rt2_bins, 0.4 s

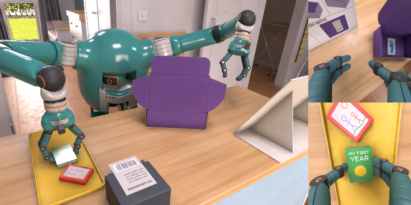R 595 -248 821, 7 1 -100, 22 -98 0, 53, tips 0 -34 145, 12 35 146, -12 36 146. L 444 427 972, 26 -28 -93, -35 -92 18, 42, tips 0 30 146, 12 -29 146, -12 -29 146. Base. Camera 1222 -171 1269, -86 28 -42, 30 95 3

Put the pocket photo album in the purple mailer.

0 127 128 140 128 128 128 180 128 131 127 128 124 127 128 124 127 128 128 128 128 128 128 170 128 128 128 128 128 128 128 128 128 128 128 128
